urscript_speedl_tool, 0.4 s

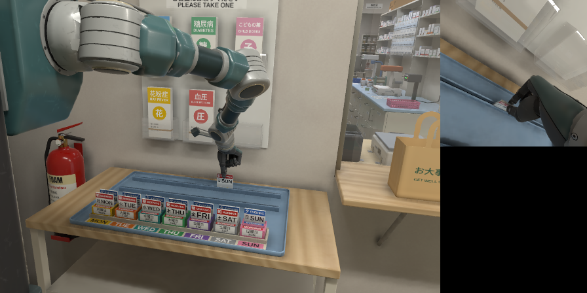R 32 451 1175, -1 100 1, 31 -1 95, 0, tips 15 36 125, 17 51 125, 6 44 71, -10 41 63, -21 39 57. Base. Camera 527, 1 28 96, 100 -3 0

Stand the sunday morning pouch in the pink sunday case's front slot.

speedl(in_tool([-0.013, -0.026, -0.089, -0.01, -0.02, 0.00]), a=5)
rq_move(255)
set_thumb([0.002, -0.001, 0.001])
set_index([0.000, 0.000, 0.000])
set_middle([0.000, 0.000, -0.007])
set_ring([0.000, 0.000, -0.007])
set_little([-0.001, 0.001, -0.006])
set_base([0.000, 0.000, 0.000])
